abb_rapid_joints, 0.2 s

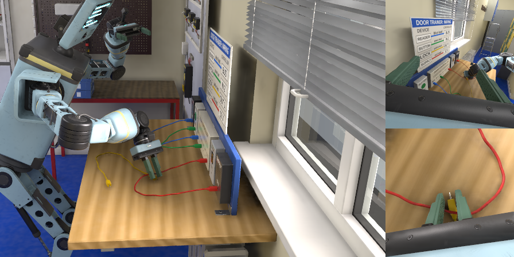R joints 109 68 -96 124 -131 94 111, 473 -405 22, 33 -46 -83, -79 -61 2, 22. L joints 93 50 -14 132 -88 60 12, 403 139 444, 48 -87 -7, -87 -47 -15, 110. Torso joints 415. Base. Camera 422 -1914 764, 11 93 -35, 99 -11 4
T_ROB_R: MoveAbsJ [108.8,67.6,-96.0,123.6,-131.0,94.1,110.5], vmax, fine, tool0;
T_ROB_R: g_MoveTo 21.9;
T_ROB_L: MoveAbsJ [93.0,49.7,-14.4,132.1,-87.7,60.0,11.6], vmax, fine, tool0;
T_ROB_L: g_MoveTo 110.0;
Set_torso [415.5];
Set_base [0.0,0.0,0.0];

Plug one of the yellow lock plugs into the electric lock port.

T_ROB_R: MoveAbsJ [108.4,67.0,-95.9,125.6,-131.0,95.6,112.5], vmax, fine, tool0;
T_ROB_R: g_MoveTo 21.8;
